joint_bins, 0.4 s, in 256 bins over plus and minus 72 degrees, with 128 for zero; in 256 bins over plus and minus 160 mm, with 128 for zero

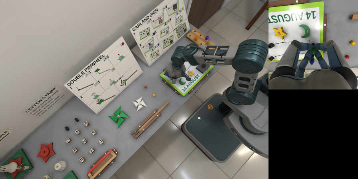R joints 90 -20 15 116 0 49 -21, 175 -489 57, 0 -1 -100, 65 -76 1, 13, tips 0 -16 156, 17 0 156, 0 16 156, -15 0 156. Torso joints 521. Base. Camera 561 -275 1040, -14 -31 -94, -74 67 -11

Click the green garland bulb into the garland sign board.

128 128 127 128 128 130 128 0 128 132 125 124 128 125 128 124 124 134 128 123 128 128 128 128
